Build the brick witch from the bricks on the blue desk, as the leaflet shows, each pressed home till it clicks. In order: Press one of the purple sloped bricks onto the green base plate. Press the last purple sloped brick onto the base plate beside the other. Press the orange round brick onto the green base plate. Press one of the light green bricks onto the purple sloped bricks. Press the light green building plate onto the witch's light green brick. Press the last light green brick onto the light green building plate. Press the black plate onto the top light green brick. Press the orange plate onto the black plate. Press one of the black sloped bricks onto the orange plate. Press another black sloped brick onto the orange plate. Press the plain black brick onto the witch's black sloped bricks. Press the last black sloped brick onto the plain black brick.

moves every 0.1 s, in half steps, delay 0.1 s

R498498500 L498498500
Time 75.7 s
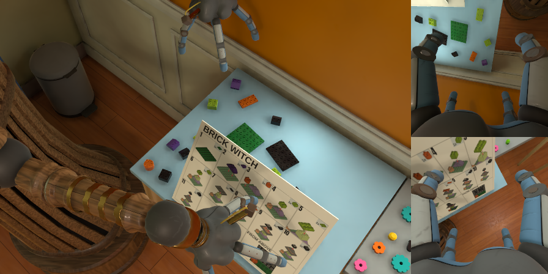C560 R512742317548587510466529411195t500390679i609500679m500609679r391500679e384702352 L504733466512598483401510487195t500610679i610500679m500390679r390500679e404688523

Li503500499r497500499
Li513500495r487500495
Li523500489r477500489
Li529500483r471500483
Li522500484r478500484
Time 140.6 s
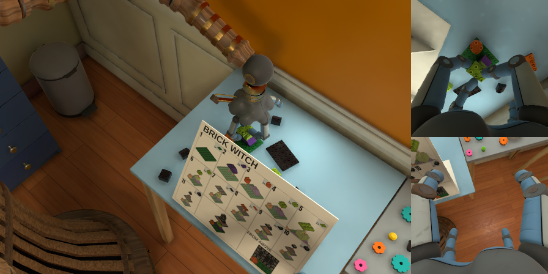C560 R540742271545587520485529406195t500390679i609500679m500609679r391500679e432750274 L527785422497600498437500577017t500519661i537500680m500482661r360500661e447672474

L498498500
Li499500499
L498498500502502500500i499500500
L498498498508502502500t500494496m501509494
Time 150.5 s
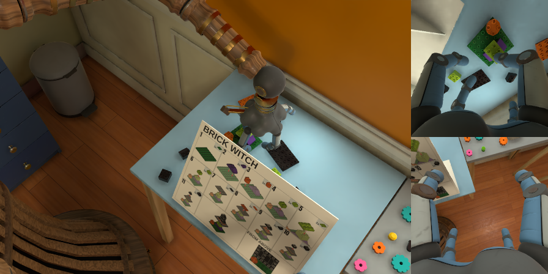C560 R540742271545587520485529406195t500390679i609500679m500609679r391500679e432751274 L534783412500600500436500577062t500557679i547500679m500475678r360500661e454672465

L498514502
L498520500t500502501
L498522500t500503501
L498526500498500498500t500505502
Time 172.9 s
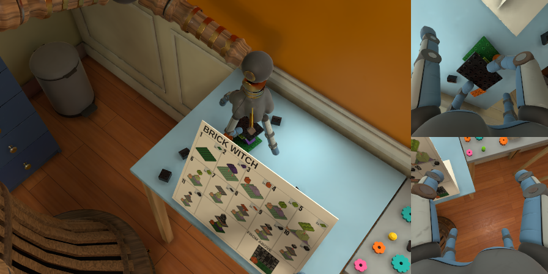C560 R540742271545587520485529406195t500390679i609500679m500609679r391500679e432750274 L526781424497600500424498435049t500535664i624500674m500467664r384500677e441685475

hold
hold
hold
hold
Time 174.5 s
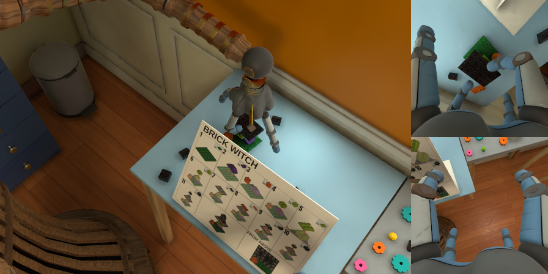C560 R540742271545587520485529406195t500390679i609500679m500609679r391500679e432750274 L526777424498600500424498435051t500536667i628500672m500465666r379500675e440682477

L484464514500494500500i509500493m500499500r485500489
L468464532502486502500i509500492r490500492e480478528
L448484556506468506500r494500495e468488532
L433510573510450510500i504500496r497500497e458506532
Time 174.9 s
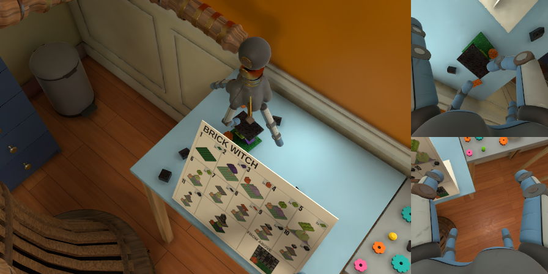C560 R540742271545587520485529406195t500390679i609500679m500609679r391500679e432751274 L523770427497600501428498431052t500536666i642500661m500464666r357500661e437678481

L427524581510438514500i503500497e456518528
L427528581508432518500i503500497e456520524
L429526581506432518500e456524520
L431528579506438516500i503500497e454522520
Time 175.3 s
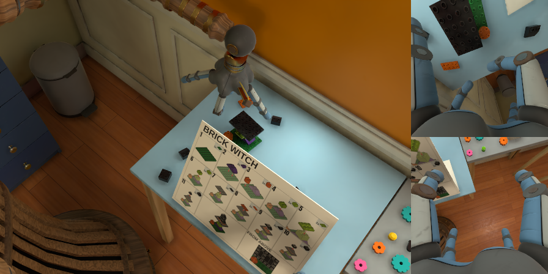C560 R540742271545587520485529406195t500390679i609500679m500609679r391500679e432751274 L507774444487599504465499406052t500536666i640500663m500464666r355500658e426681489

L443538563504454512500i503500497
L456546544502474508500i503500497
L476542524502488506500i504500497
L492532506
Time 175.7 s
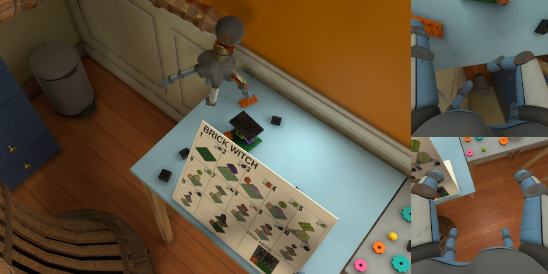C560 R540742271545587520485529406195t500390679i609500679m500609679r391500679e432750274 L494784459476597499501500400052t500536666i637500665m500464666r354500658e415688493

L500516498i506500495
Li505500496
Li505500496
hold
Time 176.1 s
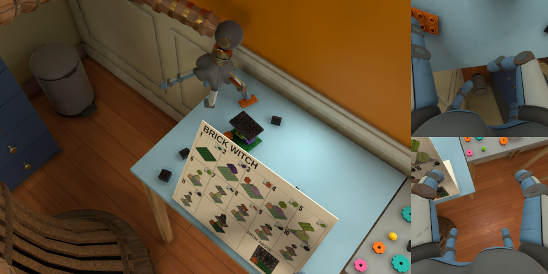C560 R540742271545587520485529406195t500390679i609500679m500609679r391500679e432750274 L494787459475597500502500400052t500536666i643500661m500464666r354500658e416689492

hold
Li502500498
L500498498
L500496498
hold
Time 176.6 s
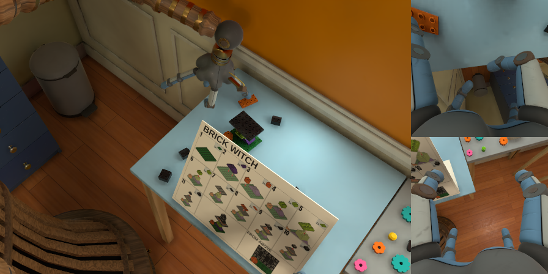C560 R540742271545587520485529406195t500390679i609500679m500609679r391500679e432750274 L494787459475597500502500400052t500536666i644500659m500464666r354500658e416689492

hold
L498498498
hold
L498506498
L500520500
L500526502e508510490
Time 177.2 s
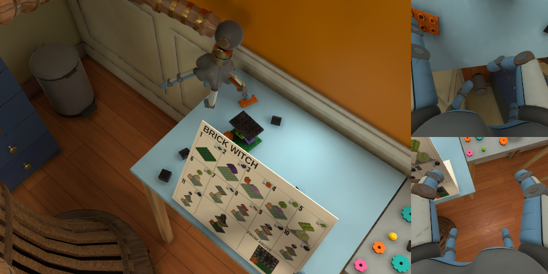C560 R540742271545587520485529406195t500390679i609500679m500609679r391500679e432750274 L494788459475597500502500400052t500536666i644500659m500464666r354500658e416690491

L498522500e508506492
L492512500
L480504498
L462502498i502500498
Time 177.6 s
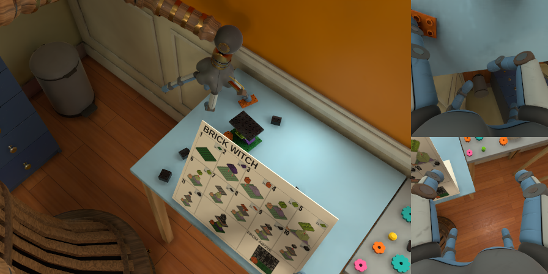C560 R540742271545587520485529406195t500390679i609500679m500609679r391500679e432750274 L493792459477597500502500400052t500536666i646500658m500464666r354500658e415691492

L442500497i502500498
L428500497e452502522
L424500497e450498522
L436500499e458500516
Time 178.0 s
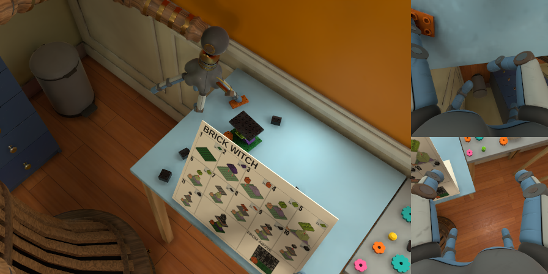C560 R540742271545587520485529406195t500390679i609500679m500609679r391500679e432750274 L483792459477597500502500400052t500536666i647500657m500464666r354500658e406691495

L456500496e474502508
L476496496
L490488498
L498480500
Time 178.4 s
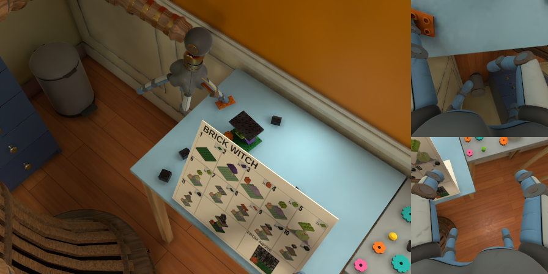C560 R540742271545587520485529406195t500390679i609500679m500609679r391500679e432750274 L473792459477597500502500400052t500536666i647500657m500464666r354500658e398691498

L504474498i500500499
L522476498500498498500i501500499
L552480500500494496500
L578484501500482492500i502500498e548500482
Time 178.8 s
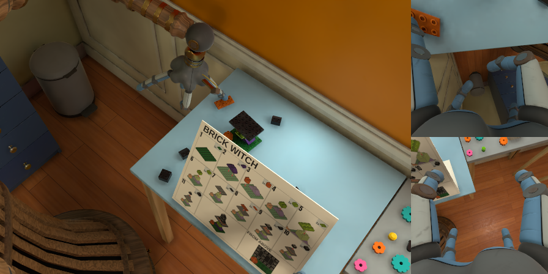C560 R540742271545587520485529406195t500390679i609500679m500609679r391500679e432750274 L475788459477597500502500400052t500536666i644500660m500464666r354500658e399690499

L592492499502468484500i503500497e540504482
L596498499504458476500e532514480
L596502499508454474500e528520478
L582514501508460476500e528526474
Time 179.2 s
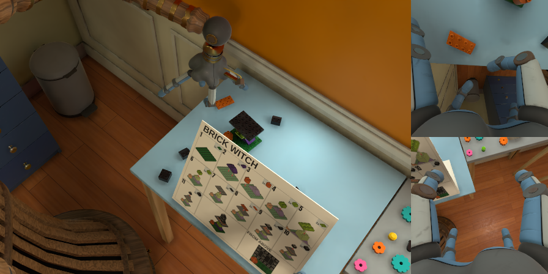C560 R540742271545587519485529406195t500390679i609500679m500609679r391500679e432750274 L497786459489599497529500404052t500536666i643500660m500464666r354500658e410692494

L556538500506472482500e522532474
L530548500504484490500e514528478
L510540498
L500522500502498496500
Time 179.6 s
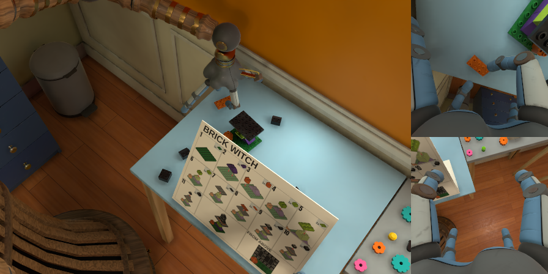C560 R540742271545587520485529406195t500390679i609500679m500609679r391500679e432751274 L508793459499600499545500411052t500536666i643500660m500464666r354500658e413696490

hold
L498500498
hold
hold
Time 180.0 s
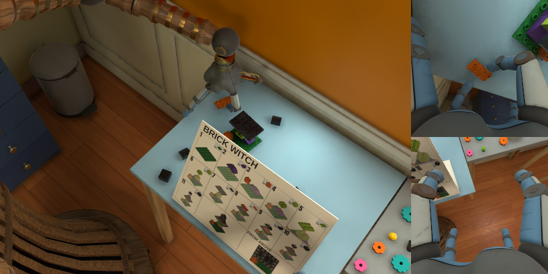C560 R540742271545587520485529406195t500390679i609500679m500609679r391500679e432750274 L509796459500600500546500411052t500536666i643500660m500464666r354500658e412698489

L500506500500502500500t500495497i503500497m500505497
L502514500
L500518498500502500500
L498518498i503500497m500504499
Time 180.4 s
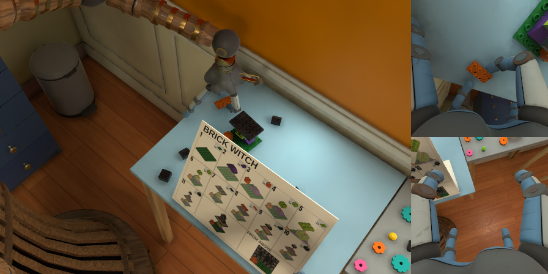C560 R540742271545587520485529406195t500390679i609500679m500609679r391500679e432750274 L509799459500600500545500411044t500532663i643500660m500468663r354500658e413699488

L498512498m500506500
hold
L498500500t500499500m500505500
Lt500498500m500505500
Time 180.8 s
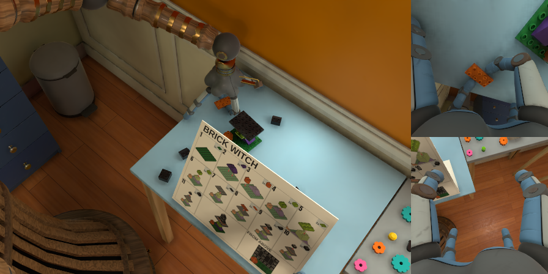C560 R540742271545587520485529406195t500390679i609500679m500609679r391500679e432750274 L509801459500600500545500411037t500531663i642500661m500474663r354500658e413700487

Lt500494500m500505500
Lm500505500
Lt500495500m500505500
Lt500499499m500503498
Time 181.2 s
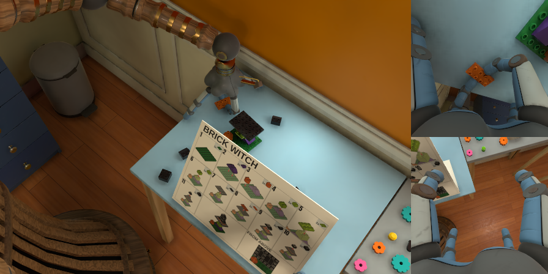C560 R540742271545587520485529406195t500390679i609500679m500609679r391500679e432750274 L509801459500600500545500411028t500526663i642500661m500479663r354500658e413700487

L500498500t500498498i502500499m500504497r503500503
L500492500t500496497i500500499m500506496r505500504
L498484498t500496498i499500500m500505497r506500505
L498474498500502500500i496500503r505500504
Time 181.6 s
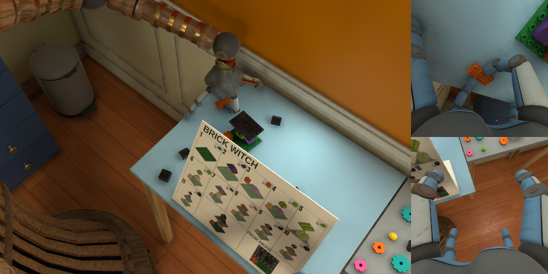C560 R540742271545587520485529406195t500390679i609500679m500609679r391500679e432750274 L509800459500600500545500411025t500525662i642500661m500480662r358500661e413700487

L498450498500512500500t500496498m500506497r504500503e506470514
L500424498500528500500i496500504r504500503e508452522
L504408486500556500500t500495498i495500504m500508496r504500503e518440522
L512406468500580500500t500495497i495500504m500508495r504500503e532434516
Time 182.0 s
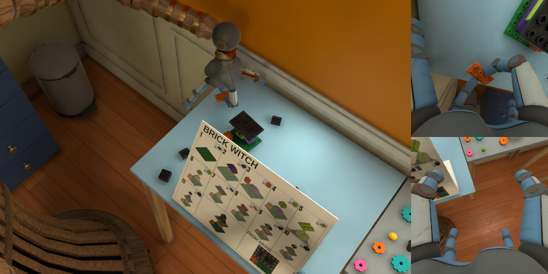C560 R540742271545587520485529406195t500390679i609500679m500609679r391500679e432750274 L510788459501600500530500405025t500525663i638500664m500480663r363500665e413694491

L525432440500592502500t500494496i498500502m500510494r504500503e556446494
L537464416500596502500t500493495i497500502m500510493r504500503e576462471
L543486402500596502500i499500500m500511492e582476457
L543494402500590500500t500492495m500512492r503500502e580482451
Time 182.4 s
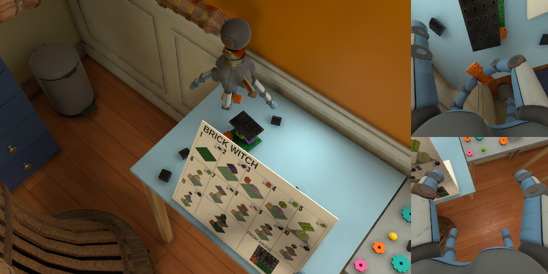C560 R540742271545587519485529406195t500390679i609500679m500609679r391500679e432750274 L517775442500600500452500412025t500525663i633500668m500480663r368500668e427681489

L539500410500568500500i497500502m500513492r503500502e570492449
L533502424500542500500t500491494i494500504m500514491r504500502e560500449
L522506446500520498500e540506462
L510508470500506498500t500490493i496500503m500515489r503500502
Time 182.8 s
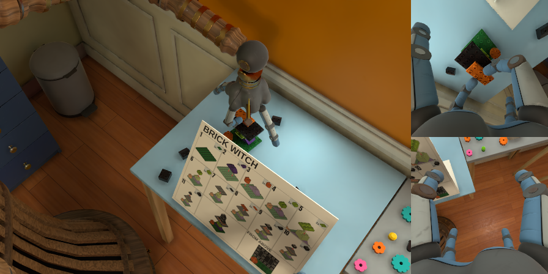C560 R540742271545587520485529406195t500390679i609500679m500609679r391500679e432750274 L525776426499600500424500435024t500525663i630500670m500481663r372500671e438679481

L502506488t500489493i496500502m500516488r502500501
Lr503500502
Lt500488492m500517487r503500502
Li497500501m500518486r503500502
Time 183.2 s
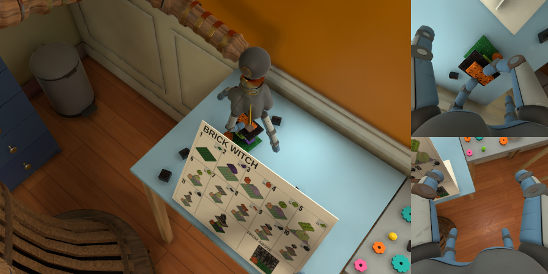C560 R540742271545587520485529406195t500390679i609500679m500609679r391500679e432750274 L526777424500600500424500435024t500525663i625500673m500480663r375500673e440680478

Lt500488491i497500502m500519486r503500502
Lt500487491i496500502m500519485r503500501
hold
Lt500486490i497500502m500521484r503500501
Li497500501m500521483r503500502
hold
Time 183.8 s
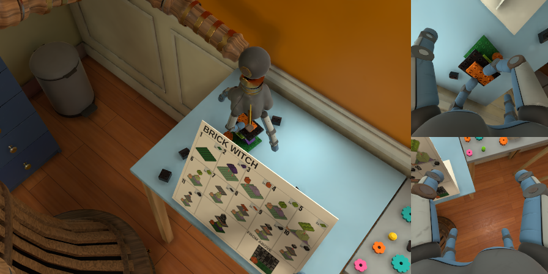C560 R540742271545587520485529406195t500390679i609500679m500609679r391500679e432750274 L526777424500600500424500435024t500525663i619500676m500481663r381500675e440680478

Lt500485489i497500501r503500501
hold
L498502502
L500508502498500502500
L500510502498500504500
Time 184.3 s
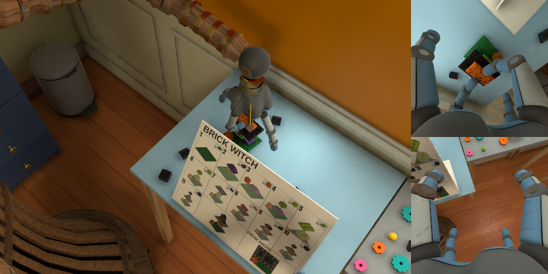C560 R540742271545587520485529406195t500390679i609500679m500609679r391500679e432750274 L526778424500600500424500435024t500524663i616500677m500480663r384500676e440681478

L500508500
L498506498
L498504498
L498506500
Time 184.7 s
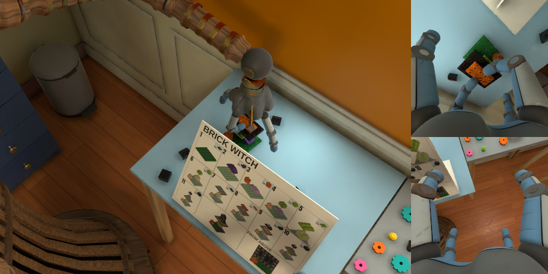C560 R540742271545587520485529406195t500390679i609500679m500609679r391500679e432750274 L526780424498600499424498435024t500524663i616500677m500480663r384500676e441682477

L498510500
L498514500
L498520500
L498522500
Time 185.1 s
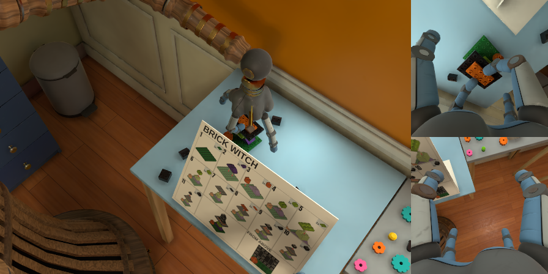C560 R540742271545587520485529406195t500390679i609500679m500609679r391500679e432750274 L526780424498600499424498435025t500525663i616500677m500480662r384500676e441682476

hold
L498510500
L498502500
L498498500
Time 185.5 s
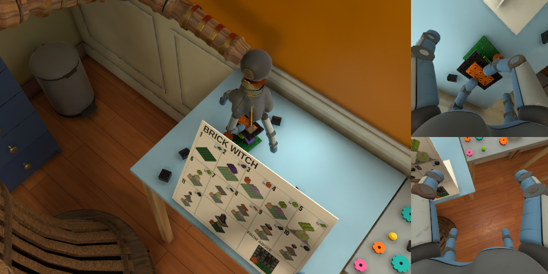C560 R540742271545587520485529406195t500390679i609500679m500609679r391500679e432750274 L526781424498600499424498435025t500525663i616500677m500480662r384500676e440683476

hold
hold
Lt500489493m500517489r501500500
Lt500496498m500506497r501500500
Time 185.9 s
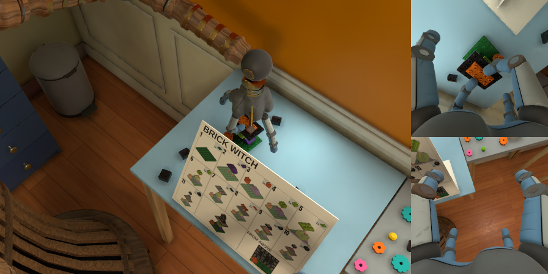C560 R540742271545587520485529406195t500390679i609500679m500609679r391500679e432750274 L526781424498600499424498435024t500525663i616500677m500480662r385500677e440683476

Lt500501500m500499500r499500500
Lt500502500r499500500
Lt500503500m500498500
Lt500503500m500497500
Lt500506500i505500497m500491500r495500498
Lt500506500i517500491r484500492
Lt500505500i521500488m500494501r480500488
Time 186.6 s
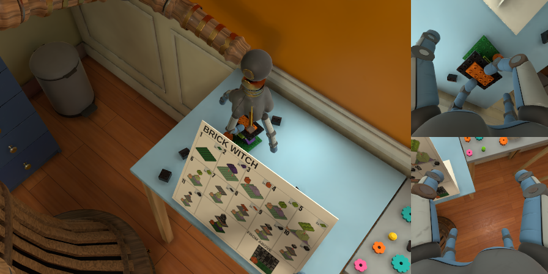C560 R540742271545587520485529406195t500390679i609500679m500609679r391500679e432750274 L526781424498600499424498435032t500529663i617500676m500477662r382500676e440683476

Lt500503500i516500490r484500489
Lt500498500i515500489r484500488
Lt500497499i508500494m500504498r491500493
Lt500493496i498500501m500511494r502500502
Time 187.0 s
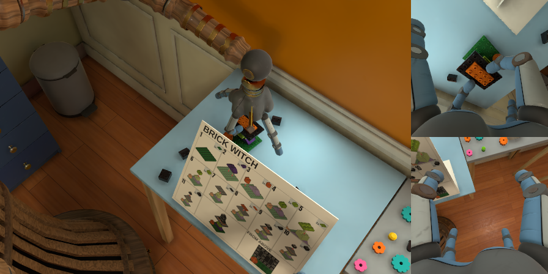C560 R540742271545587520485529406195t500390679i609500679m500609679r391500679e432750274 L526781424498600499424498435040t500532663i643500661m500472662r357500660e440683476

Lt500491494i493500506m500515491r508500506
Lt500500502i505500496m500495503r495500496
Li506500495m500489506r490500492
L498496498
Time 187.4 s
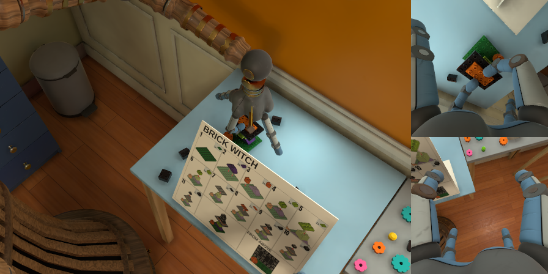C560 R540742271545587520485529406195t500390679i609500679m500609679r391500679e432750274 L526781424498600499424498435023t500525659i638500664m500482657r364500666e440683476

L498492498i505500496r496500496
L496488500e506490500
L494484498
L490482492
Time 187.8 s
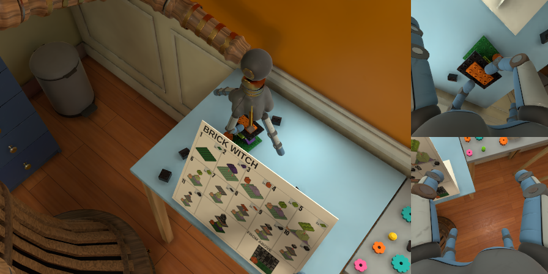C560 R540742271545587520485529406195t500390679i609500679m500609679r391500679e432751274 L526779424498600500424499435039t500529663i645500659m500471663r354500658e440681477

L480486484
L472494478
L474502480
L482508486
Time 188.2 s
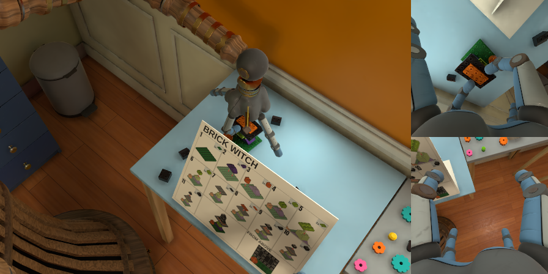C560 R540742271545587520485529406195t500390679i609500679m500609679r391500679e432751274 L521777420498600499424499435039t500529663i646500658m500471663r354500658e439681479

L490512494
L496514498
L498516500
L496522498e506508490
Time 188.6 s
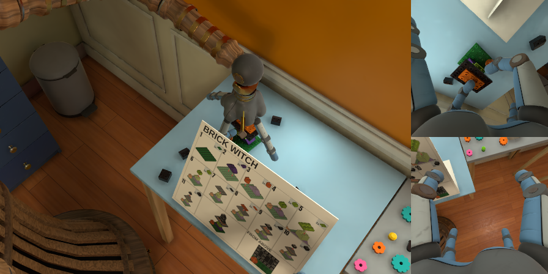C560 R540742271545587520485529406195t500390679i609500679m500609679r391500679e432750274 L520780419499600500424499435037t500529663i646500658m500472661r354500658e439683478

L496528498m500498504
L496532496m499496506
L492530496m500494509
L490526494
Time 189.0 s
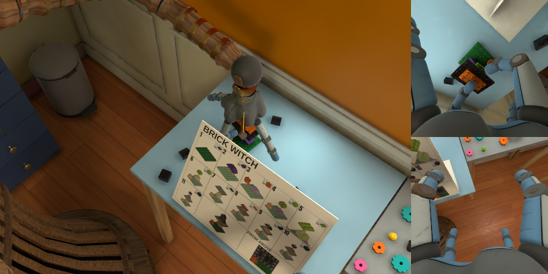C560 R540742271545587520485529406195t500390679i609500679m500609679r391500679e432750274 L521781420501600501424501435034t500529663i646500658m500476655r354500658e439683478

L490512494m500492512
L490498494m500490513
L492492496m500489514
L494488498m500489512
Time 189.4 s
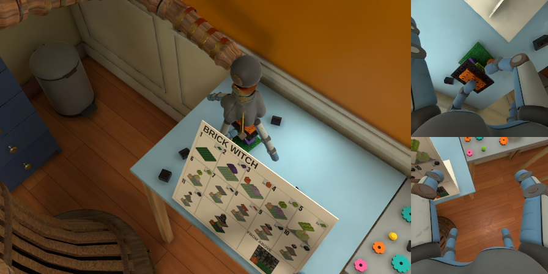C560 R540742271545587520485529406195t500390679i609500679m500609679r391500679e432750274 L521780420500600500424500435035t500529663i646500658m500474659r354500658e438683478

L496486498m500489510
L498486500
L498492500m500493503
L498496500m499496500
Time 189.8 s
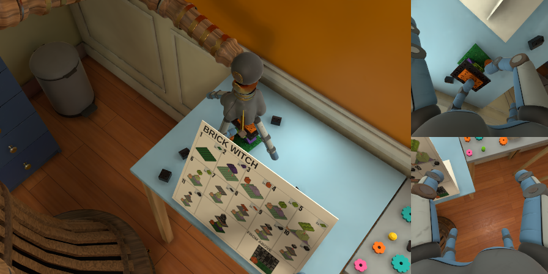C560 R540742271545587520485529406195t500390679i609500679m500609679r391500679e432750274 L520777419499600500424499435045t500529663i646500658m500465671r354500658e438682479

Lm500505494
Lm500507493
hold
Lm500503497
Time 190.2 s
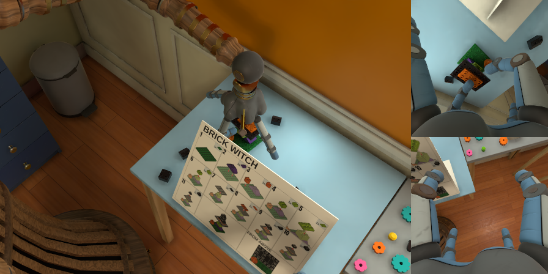C560 R540742271545587520485529406195t500390679i609500679m500609679r391500679e432750274 L520777419498600499424498435042t500529663i646500658m500468666r354500658e438682479

L498492502t500505500m500497499e506492498
L498480510e504484504
L500476536502496502500t500503500e498482510
L503480572506488504500e492484514
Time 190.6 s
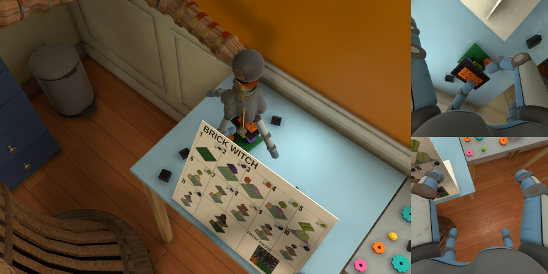C560 R540742271545587520485529406195t500390679i609500679m500609679r391500679e432750274 L520774421498600500424498435047t500533663i646500658m500467663r354500658e438678481

L505488604512476510500e498484508
L507496624518462518500e514482494
L509514614518460520500e526494478
L507538586516466518500e530510466
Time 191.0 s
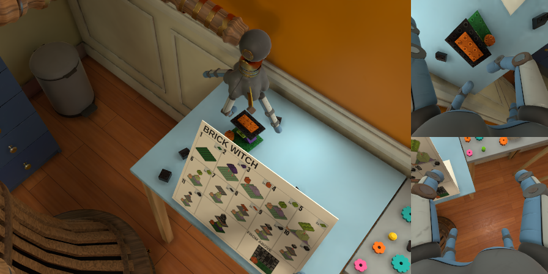C560 R540742271545587520485529406195t500390679i609500679m500609679r391500679e432750274 L521772441490599507437499423048t500534663i646500658m500466663r354500658e438675482

L502548554510478512500
L498542522506490504500
L498528502504498500500
L498512496
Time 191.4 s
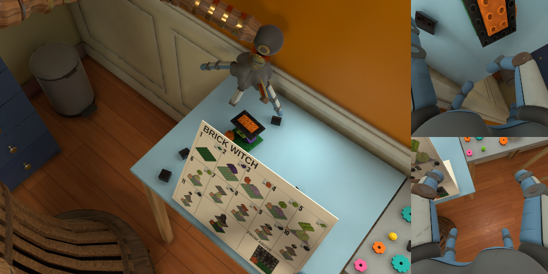C560 R540742271545587520485529406195t500390679i609500679m500609679r391500679e432750274 L522781455479597511452499412048t500534663i646500658m500466663r354500658e442679477

hold
hold
hold
L500514498
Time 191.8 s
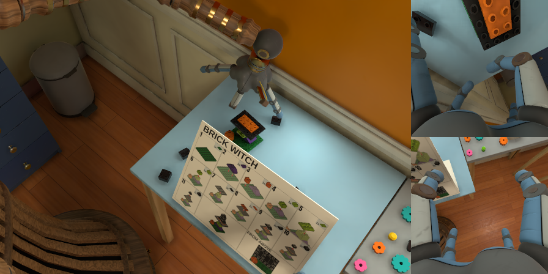C560 R540742271545587520485529406195t500390679i609500679m500609679r391500679e432750274 L522783455479597512451500413048t500534663i646500658m500466663r354500658e442680476

L502526498
L500526498
L498516498
L486508500
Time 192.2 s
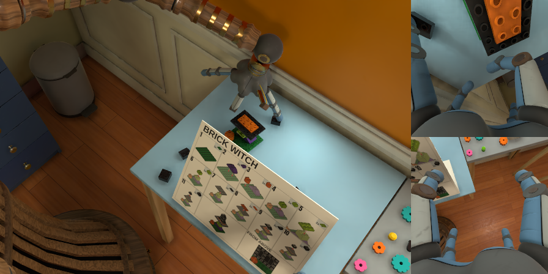C560 R540742271545587520485529406195t500390679i609500679m500609679r391500679e432750274 L522788455479597512452500413048t500534663i646500657m500466663r354500658e443682474

L472502504e486498514
L452500510e472496528
L434500517e458500538
L424500519e448502542
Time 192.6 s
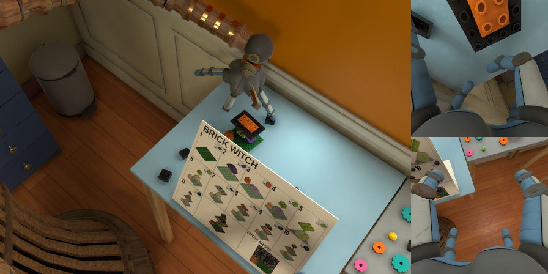C560 R540742271545587520485529406195t500390679i609500679m500609679r391500679e432750274 L515788456480597512451501413048t500534663i648500656m500466663r354500658e438682479

L422500521i498500502e448500540
L422500519i497500502e446500538
L422500519i498500502e444500536
L422498519i497500502e448498532
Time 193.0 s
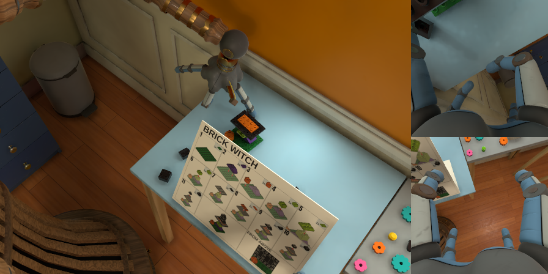C560 R540742271545587520485529406195t500390679i609500679m500609679r391500679e432750274 L496789461481597512451501413048t500533663i647500656m500466663r354500658e421682492

L422500519e446498530
L424500519i497500503e446498528
L428500517i496500503e454496522
L448500510i497500503
